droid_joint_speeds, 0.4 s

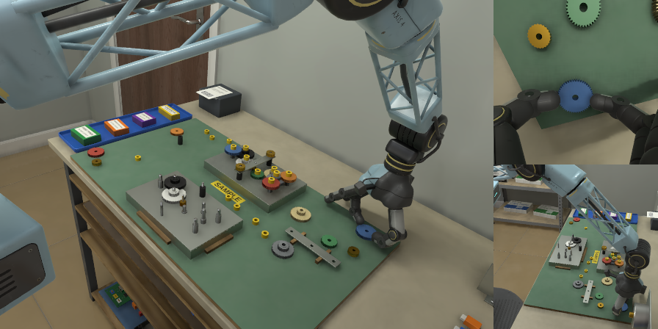R joints 34 67 16 71 -17 51 -74, 782 -327 21, -9 7 -99, 51 86 1, 38, tips 0 -32 158, 30 119 162, 0 29 160, -30 119 162. Torso joints 555. Camera 47 -420 596, 72 44 -54, 57 -82 10

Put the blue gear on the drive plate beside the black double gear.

[0.00, -0.02, 0.00, 0.01, 0.00, 0.01, 0.00, 0.85, 0.000, 0.000, 0.000, 0.000, 0.007, -0.005, 0.000, 0.000, 0.000, 0.000, 0.007, -0.005, 0.000]
